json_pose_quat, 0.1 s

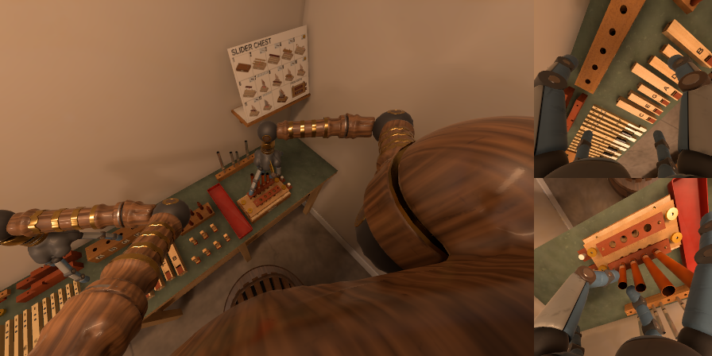R 579 -257 962, 0 0 -100, 84 55 0, 26, tips 0 -23 179, 145 0 158, 0 23 179, -146 0 158. L 536 541 980, 0 0 -100, 0 -100 0, 195, tips 0 110 179, 110 0 179, 0 -110 179, -110 0 179. Base. Head -25 56. Camera 102 -31 1716, 50 -24 -83, -42 -91 0
{"right": {"position": [0.579, -0.257, 0.962], "rotation": [0.000, 0.477, 0.879, 0.001], "gripper": 0.026, "thumb": [0.000, -0.023, 0.179], "index": [0.145, 0.000, 0.158], "middle": [0.000, 0.023, 0.179], "ring": [-0.146, 0.000, 0.158]}, "left": {"position": [0.536, 0.541, 0.980], "rotation": [0.000, -1.000, 0.000, 0.001], "gripper": 0.195, "thumb": [0.000, 0.110, 0.179], "index": [0.110, 0.000, 0.179], "middle": [0.000, -0.110, 0.179], "ring": [-0.110, 0.000, 0.179]}, "base": [0.000, 0.000, 0.000], "head": [-0.438, 0.980]}

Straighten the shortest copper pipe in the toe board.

{"right": {"position": [0.579, -0.258, 0.962], "gripper": 0.015, "thumb": [0.000, -0.017, 0.179], "middle": [0.000, 0.017, 0.179]}, "head": [-0.435, 0.980]}
